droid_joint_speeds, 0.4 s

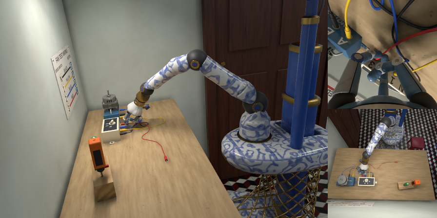R joints 16 44 -19 84 38 21 -151, 668 -310 32, 53 -24 -81, 1 96 -28, 8, tips 0 -10 143, -18 -10 95, 1 6 142. Torso joints 413. Base. Camera 614 1055 664, -11 -91 -39, -98 16 -10

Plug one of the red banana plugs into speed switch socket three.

[-0.02, 0.04, -0.03, -0.07, -0.01, 0.04, 0.04, 0.92, 0.000, 0.000, 0.000, 0.000, 0.000, 0.000, 0.000, 0.000, 0.000, 0.000, 0.000, 0.000, 0.000]
